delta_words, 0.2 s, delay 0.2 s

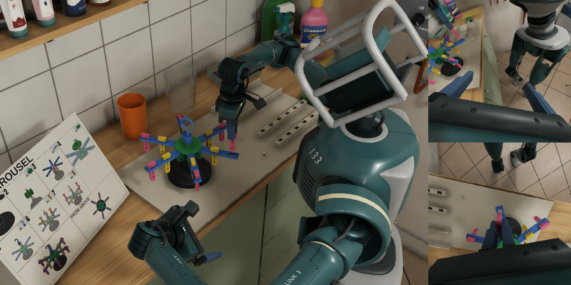R 48 889 1135, 1 100 1, -31 1 -95, 11. L -27 907 781, 53 59 61, 48 38 -79, 110. Base. Camera 1091, 0 63 78, 100 0 0

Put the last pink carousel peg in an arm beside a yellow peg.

R left 2 down 3 near 1 tipaway 0 close 11 L up 1 B500500500
